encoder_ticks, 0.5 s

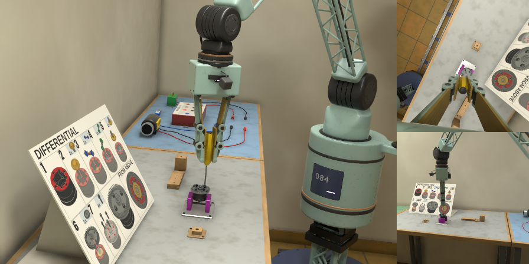R joints 2 36 93 0 51 -57, 840 -29 164, 0 0 -100, 82 -58 0, 21. Torso joints 50. Base. Camera 1839 758 584, -74 -61 -28, -65 76 7
2071,2452,3106,2048,2632,1401,21,50,0,0,2048

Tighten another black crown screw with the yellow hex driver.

2071,2452,3107,2047,2632,1929,0,50,0,0,2048
